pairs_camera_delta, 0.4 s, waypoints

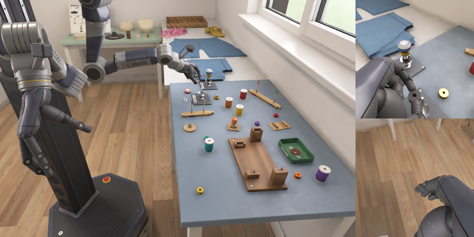R -235 65 499, 57 69 45, -50 72 -48, 96, tips 15 -12 123, 21 106 124, 4 106 125, -13 107 122, -28 104 102. L 106 -175 1120, 55 77 32, -31 55 -78, 7, tips 17 -31 106, 18 -61 108, 6 -45 62, -10 -43 56, -22 -42 51. Base. Camera 591, -1 -82 -57

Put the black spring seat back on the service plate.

R: position x=+1 y=+0 z=+0 | L: position x=+13 y=+6 z=+0 rotation rx=+0.0 ry=+0.0 rz=+0.1 grip=-7 thumb thumb_x=+0 thumb_y=-5 thumb_z=-3 index index_x=+1 index_y=+7 index_z=-4 middle middle_x=+0 middle_y=+1 middle_z=+1 ring ring_x=+0 ring_y=+0 ring_z=+0 little little_x=+1 little_y=+0 little_z=+1 | base forward=+0 left=+0 turn_left=+0.0
